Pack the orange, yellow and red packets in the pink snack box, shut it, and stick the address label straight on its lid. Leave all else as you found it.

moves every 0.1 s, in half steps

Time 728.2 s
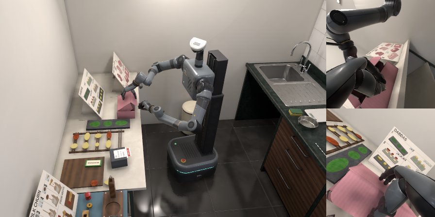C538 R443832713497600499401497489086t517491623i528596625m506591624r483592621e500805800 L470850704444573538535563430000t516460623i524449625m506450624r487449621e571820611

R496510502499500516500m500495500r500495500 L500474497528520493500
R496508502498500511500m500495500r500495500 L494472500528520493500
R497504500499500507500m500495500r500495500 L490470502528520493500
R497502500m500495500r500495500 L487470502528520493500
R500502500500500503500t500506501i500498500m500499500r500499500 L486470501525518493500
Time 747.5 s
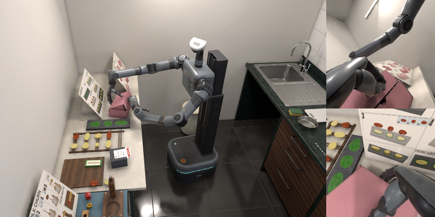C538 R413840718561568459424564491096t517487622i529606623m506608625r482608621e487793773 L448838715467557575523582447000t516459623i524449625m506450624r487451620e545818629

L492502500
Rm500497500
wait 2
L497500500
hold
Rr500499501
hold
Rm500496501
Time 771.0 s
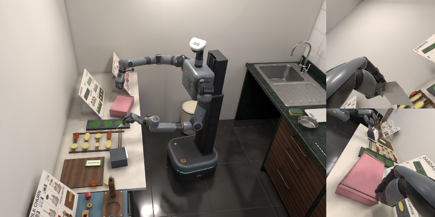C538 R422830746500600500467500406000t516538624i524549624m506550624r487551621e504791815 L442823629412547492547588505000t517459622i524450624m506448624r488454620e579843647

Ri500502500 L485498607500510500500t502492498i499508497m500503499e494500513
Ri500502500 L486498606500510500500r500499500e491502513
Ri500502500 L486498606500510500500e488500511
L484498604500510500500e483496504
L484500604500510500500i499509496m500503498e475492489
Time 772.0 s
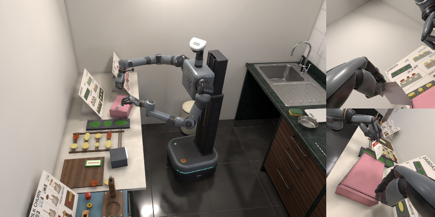C538 R422830745500600500467500406000t516538624i524549624m506550624r487551621e504791815 L433822688412547507547588496000t516459622i524450624m506448624r487454620e566839647

L484496604501510499500t503491497i499510496m500504498e440472498
L484498604500510500500t503489496i499511496m500504498e432464498
Ri500503500 L486498600500508500500t503487495i499512495e432460501
Ri500503500 L490498580500506500500t503486495m500505498e445468507
Ri500502500 L493498556500506500500t503485494e468482514
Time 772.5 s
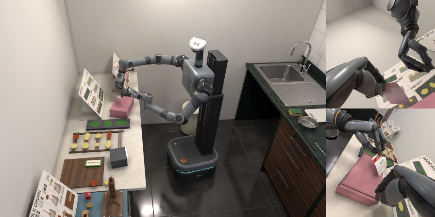C538 R422830745500600500467500406000t516538624i524549624m506550624r487551621e504791815 L430821714413547514547588493000t516459623i524450625m506448624r487454620e549831647

Ri500502500 L497498527m500505497
Ri500502500 L500498508t503491497i499509496m500504498
Ri500502500
Ri500502500
Ri500502500
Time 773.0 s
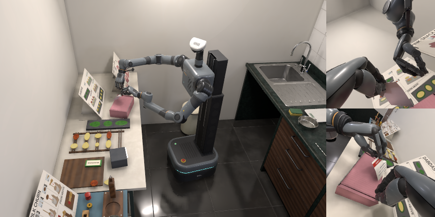C538 R422829745500600500467500406000t516538624i524549624m506550624r487551621e504791815 L429821719413547515546588492000t517459623i524450625m506449624r487454620e547830649

Ri500502500 L501500499506496500500
Ri500502500 L501502499513492501500
L503502500520488502500
L503502500526484501500
L506504500528484501500
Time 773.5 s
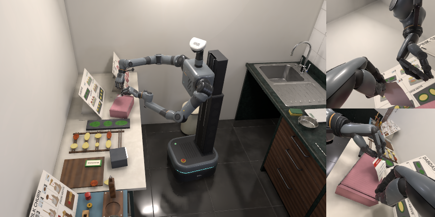C538 R422830745500600500467500406000t516538624i524549624m506550624r487551621e504791815 L429821719412545515546589506000t517459623i524450625m506449624r487454620e549832653

L506504500528484501500
L504504501528482501500
L503504500527484500500
L503502500520488499500
L503502500513492501500
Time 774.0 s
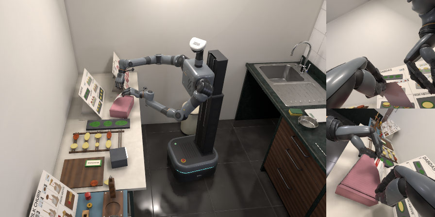C538 R422830746500600500467500406000t516538624i524549624m506550624r487551621e504791815 L430822719410541513543584535000t517459623i524450625m506449624r487454620e550834662

L501500499507494501500
L501500499
hold
hold
L500506500
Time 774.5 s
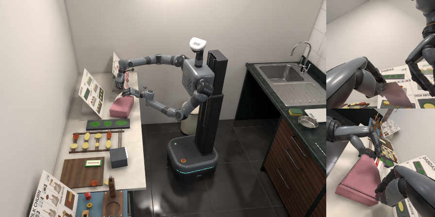C538 R422830746500600500467500406000t516538624i524549624m506550624r487551621e504791815 L431822719409540511541582540000t517459623i524450625m506449624r487454620e551834663

R500500497 L503514500
R497504492 L506524500
R496506483 L508530497500500503500
R493512472i500503500 L511532497500502506500
R490516464i500503500 L517532496500502508500
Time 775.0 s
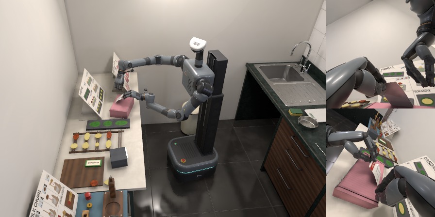C538 R421831742500600500467500406000t516538624i524549624m506550624r487551621e502792812 L433829718408538512539583540000t517459623i524450625m506449624r487454620e552835662

R488516460i500502500 L517532496502500513500
R488514460i500502500 L515530498504500514500
R491514468i500502500 L513524498503500511500
R495510479i500502500 L510518498500500508500
R498504487i500502500 L506510500500500506500
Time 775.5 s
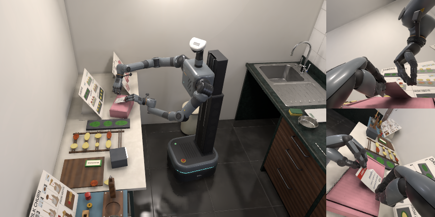C538 R419835733500600500467500406000t516538624i524549624m506550624r487551621e498795805 L436835718405528512531585542000t517459623i524450625m506449624r487454620e552835660

hold
hold
hold
R497502489
R494504473
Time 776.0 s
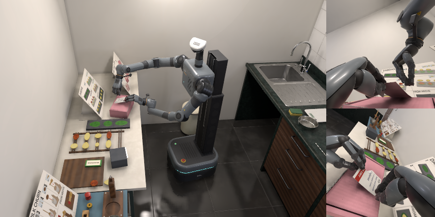C538 R418835731500600500467500406000t516538624i524549624m506550624r487551621e498795804 L436836718404527512529586542000t517459623i524450625m506449624r487454620e552835660

R491506459
R490508454500502500500t500503498 L499500499
R494512462
R496516475
R498520487i500503500
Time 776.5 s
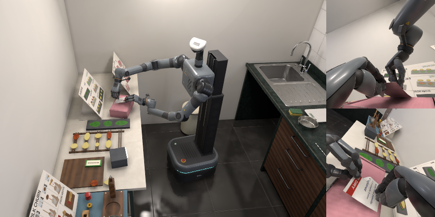C538 R416839721500600500466500406000t515537623i524548624m506550624r487551621e494797796 L436836718404527512529586542000t517459623i524450625m506449624r487454620e552835660

R500522494i500503500 L499500501
R500520500i500503500
R500516500i500503500
R500510500i500503500
Ri500503500
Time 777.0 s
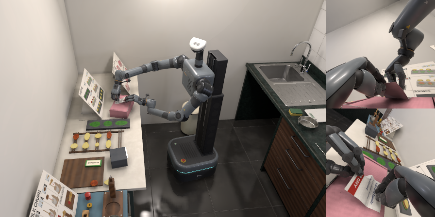C538 R416843721500600500466500406000t515538623i524548624m506550624r487551621e495798795 L436836718404527512529586542000t517459623i524450625m506449624r487454620e552835660

Ri500503500
Ri500502500
hold
R501504501
R501508501
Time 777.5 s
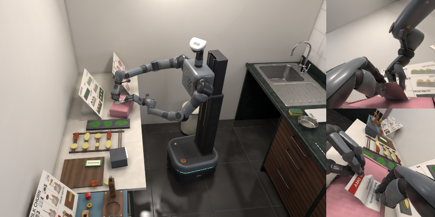C538 R416843721500600500466500406000t515538623i524548624m506550624r487551621e495799796 L436836718404527512529586542000t517460623i524450625m506449624r487454620e552835660

R500510500i500503500 Lm500505497
R501512499t501504500i500503500
R500514500t502509498i500500499m500499500
R500514500t502514496i500497498m500498499
Rt502514496i500496498 Li499510496
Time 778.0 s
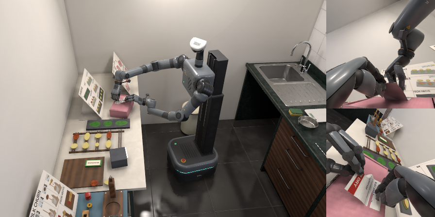C538 R416843721499600500466500406000t515539623i524548624m506549624r487551621e495799795 L436836718404527512529586542000t517460623i524450624m506449624r487454620e552834660

Ri500497498m500498499 Lt503488496i499511495
Ri500497498 Lt503486495i499512495m500505497
R499512499t503514496i500496498 Lt503485495
Ri500496498 Li499512495
Rt503513496i500497498
Rt503511497i500498499 Lt503491497i499510496m500504498
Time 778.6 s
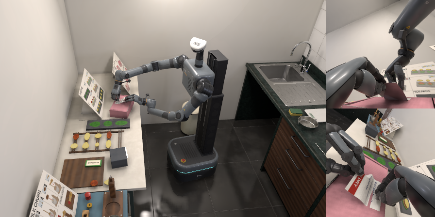C538 R416843721500600500466500406000t515539623i524547624m506549624r487551621e495799795 L436836718404527512529586542000t516459623i524450625m506449624r487454620e552835660

Rm500499500
hold
Rt502509497i500500499
Rt502507497i500501499 Li499509496m500503498
Ri500500499 Lt502493498i499507497m500502499
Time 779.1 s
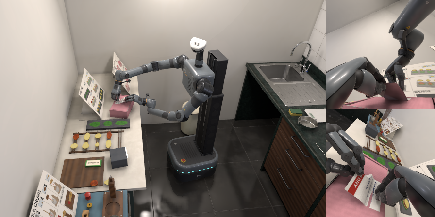C538 R416843721500600500466500406000t515538624i524548624m506550624r487551621e495799795 L436836718404527512529586542000t517460623i524450625m506450624r487454620e552835660

Rt502510497i500498499 Lt501498499i500502499m500501499
Rt503514496i500496498m500498499 Lt500501500i500499500m500499500
Rt503515496i500496498 Lt500501500i500499500m500499500r500498500
Rt503513496i500497498 Lt500502500i500498500m500498500r500497500
Rt503510497i500499499m500499499 Lt500503500i500498500m500497500r500496500
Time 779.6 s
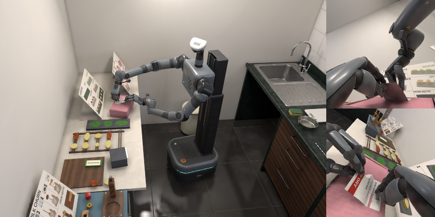C538 R416843721500600500466500406000t515539624i523547624m506549624r487551621e495799795 L436836718404527512529586542000t517462623i524448625m506448624r487452620e552835660

Rt502509497i500499499 Lt500507500i501493500m500493500r499492501
Ri500499499 Lt500510500i501490500m500489500r499491500
Rt503511497i500498499 Lt500510500m500493501r499490501
Rt503512496i500498498 Lt500508500r499493501
Lr500495501
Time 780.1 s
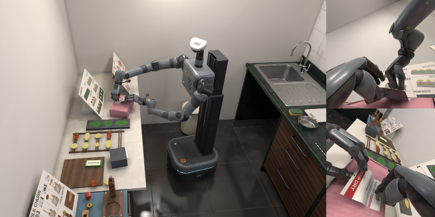C538 R416843721500600500466500406000t515539624i523547624m506549624r487551621e495799795 L436836718404527512529586542017t516472623i525438625m506438624r486440621e552835660

R500514500 Lt501500501i500501500r500499500
Lt501491499i500505499m500501499r500505500
Rt503511497i500495498m500497500r500496500 Lt502483496i499508497m500503498
Rt503507498i500496499m500498500 Lt502481494i499509496m500505498
Lt501493498i500502499m500502500
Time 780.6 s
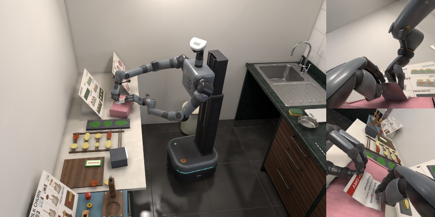C538 R416843721499600500466500406000t515539623i524548624m506549624r487548621e495799795 L436836718404527512530586542000t518461621i524447621m506442623r487443621e552835660

Lt500499500i500498501r500501500
Rt502507498 L503498500t500502501m500499501
L505498497t500504502i500498502r500502500
L508498497
L513500498r500502500
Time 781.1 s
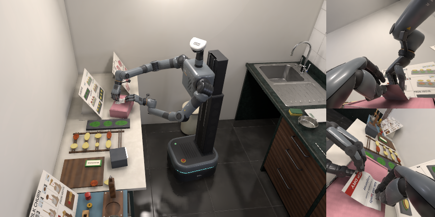C538 R416843721499600500466500406000t515539623i524548624m506549624r487548621e495799795 L437836717404527512529586542008t517467623i524443624m506441624r487445621e553835659

L515500498t500498500i500501500m500501501r500502500
L515498498
L521498495m500501500r500502500
L529494491i500501500m500501500
L537484482
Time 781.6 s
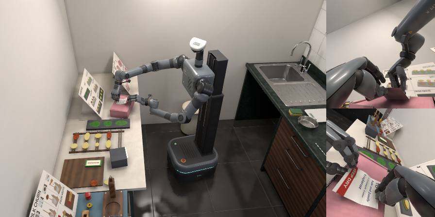C538 R416843720500600500466500406000t517540623i524549624m506549624r487548621e495799795 L443835716404527512530586542011t516471625i524444624m506442625r487448621e556837657

L544472472t501494499r500501500
R499514504i500496498m500500499r500502500 L542466462496502496500t501497499i500496500m500498500r499492500
Rt502508498i500498499r500504500 L527466455490506491500t500503500i501493501m500495500r499490500
R499512501t502509497i500497498 L512474460490506491500m500496500r499491500
Rt502509497i500496498 L502490480494504495500t500503500i500497500
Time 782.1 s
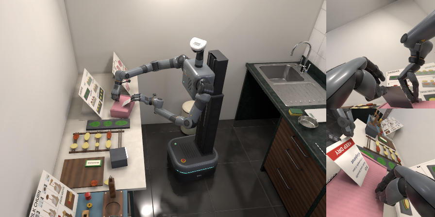C538 R416843721500600500466500406000t516541623i524550624m506550624r487551621e495799795 L451828706407533514536586536013t517468624i525438625m506438625r486439621e567839645

R499514501t502510497i500495498m500498499 Lt500502500
Rt502511496i500494497 L497502500
Rt502512496m500497499
Ri499493497
R499506499t502507498i500497499m500501500r500503500 L494498500
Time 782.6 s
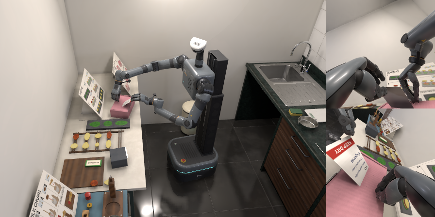C538 R416843721500600500466500406000t516542623i524551624m506550624r487552621e495799795 L451827706407533514536586535015t517470624i525438624m506438625r486438621e567839644

R499496499t501494500i501508501m500510501r499511501 L493490502
R499478501t501483501i501516501m500522503r499515500 L486484509
R502458504t501480501i502518500m500516500r498517500 L480480517500502500500t500499500
R505450507i501514500m500512500 L470484524500504500500
R506452511499500499500t500493500m500505499 L461492529500504500500
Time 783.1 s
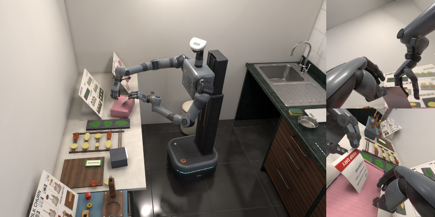C538 R417835722500600500466500406031t517523624i526570625m506570625r485571621e494797797 L445824710407533516537586535014t517469624i525438624m506438625r486438621e563838648

R505460512 L455500529500504500500
R503470511 L459508525
R503482505 L468510517
L478506513
L488504505
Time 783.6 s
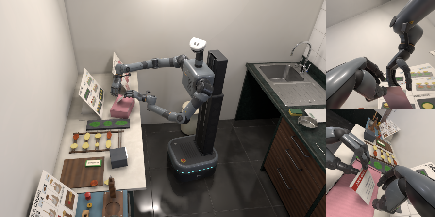C538 R418829724500600500466500406034t517521624i526572625m506572625r485572621e495794799 L436825716407533517537586534014t517469624i525438624m506438625r486438621e554835653

L496502502
hold
hold
hold
L505506497
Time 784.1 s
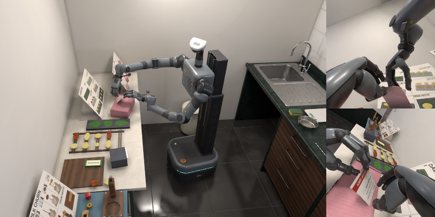C538 R418829724500600500466500406034t517521624i526572625m506572625r485572621e495794799 L436825716407533517537586534014t517469624i525438624m506438625r486438621e553835654

L511514497500502497500
R504504496 L515520498498502496500t500499500
R507508493 L517526496500500494500
R511514488 L515530495500500492500
R515518484501498501500 L514530496498500490500
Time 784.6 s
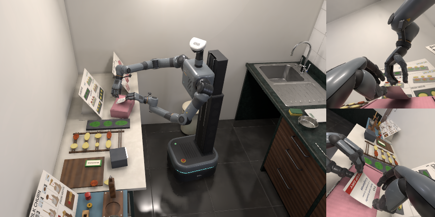C538 R419832722500600500466500406034t517521624i526572625m506572625r485572621e495795799 L440832715409539518542584533013t517468624i525438624m506438625r486438621e557837652

R515522484 L510530498497500489500
R513522485 L506528500497500489500
R509524487 L503522500500500492500t500501500
R505524491 L501516499500500494500
R504520496
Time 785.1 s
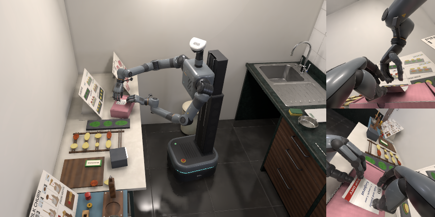C538 R422838719500600500467500406034t517521624i526572625m506572625r485572621e496798799 L441839715413546517549581532014t517469624i525438624m506438625r486438621e560838653

R503514497 L500502500
hold
hold
hold
R503512500
